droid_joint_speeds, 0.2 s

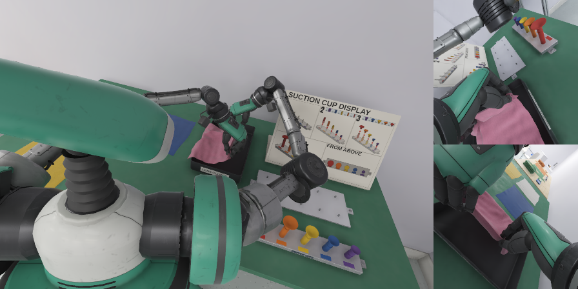R joints 89 60 -55 76 113 -96 -66, 548 -322 108, 0 0 -100, 7 100 0, 0, tips 16 36 125, 22 50 125, 4 50 127, -13 47 122, -28 49 109. L joints 112 -15 -87 61 117 -63 -35, 403 -290 111, 1 0 -100, 31 95 0, 0, tips 14 -36 125, 20 -50 126, 4 -49 127, -12 -47 122, -28 -49 109. Torso joints 162. Base. Camera -119 -159 619, 74 -11 -67, -4 -99 11

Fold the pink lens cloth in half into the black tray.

[-0.08, 0.08, 0.01, 0.03, 0.02, 0.03, -0.08, 1.00, 0.000, 0.000, 0.000, 0.000, 0.000, 0.000, 0.000, 0.000, 0.000, 0.000, 0.000, 0.000, 0.000, 0.000, 0.000, 0.07, -0.08, -0.17, -0.06, 0.16, 0.13, -0.05, 1.00, 0.000, 0.000, 0.000, 0.000, 0.000, 0.000, 0.000, 0.000, 0.000, 0.000, 0.000, 0.000, 0.000, 0.000, 0.000, -0.004, 0.000, 0.000, 0.00]
